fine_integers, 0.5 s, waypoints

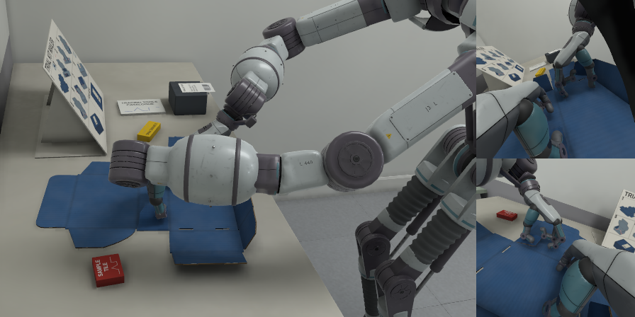R 698 66 22, -1 24 -97, 100 1 -1, 49, tips 22 10 153, 22 103 154, 8 54 92. L 795 154 18, -25 -11 -96, -7 99 -10, 28, tips 24 -25 133, 24 -92 135, 8 -54 93. Base. Camera 819 1204 772, -16 -85 -50, -99 13 10
69824,6625,2218,-20779,-21045,-2440,4868,2181,958,15262,2182,10333,15385,832,5399,9178,79454,15377,1819,814,-28844,1553,2793,2430,-2485,13276,2448,-9210,13487,847,-5425,9277,0,0,0

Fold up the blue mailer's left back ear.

69610,6599,-380,-20750,-20913,-2168,4637,2165,1187,15300,2170,10414,15442,836,5403,9106,79678,17438,3660,785,-29124,1635,2898,2429,-2382,13278,2457,-9147,13517,849,-5424,9286,3,-2,1
